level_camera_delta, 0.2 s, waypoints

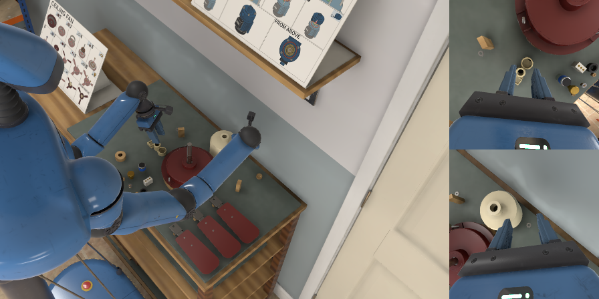R 150 1362 1129, -1 83 56, 100 0 2, 52. L -162 1387 1172, 28 96 -7, -36 4 -93, 34. Base. Camera 2284, 5 78 63, 100 -6 0

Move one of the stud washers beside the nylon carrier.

R500500500 L510510550507515513500 B500500500
